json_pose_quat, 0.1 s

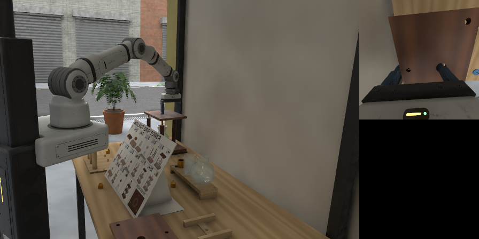R 777 65 937, 0 -1 -100, -91 42 0, 94. Base. Camera -591 -984 1293, 79 57 -22, 59 -81 3
{"arm": {"position": [0.777, 0.065, 0.937], "rotation": [0.002, 0.537, -0.843, 0.004], "gripper": 0.094}, "base": [0.000, 0.000, 0.000]}

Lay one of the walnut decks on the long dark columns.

{"arm": {"position": [0.777, 0.065, 0.932], "rotation": [0.003, 0.537, -0.843, 0.002], "gripper": 0.084}}
